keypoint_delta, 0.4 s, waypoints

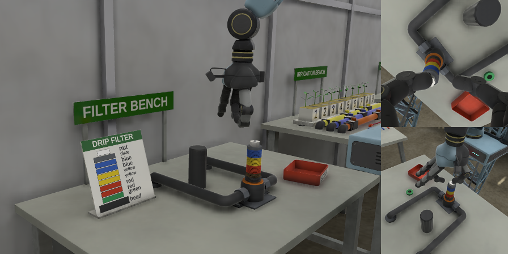R 144 227 1096, -1 100 1, -13 -1 99, 29, tips 0 -30 159, 30 120 161, 0 22 159, -30 124 158. Camera 448, 0 21 98, 100 -1 0

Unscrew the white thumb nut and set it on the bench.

R522501486466501503535501497t500502499i500505496m500504501r500500499
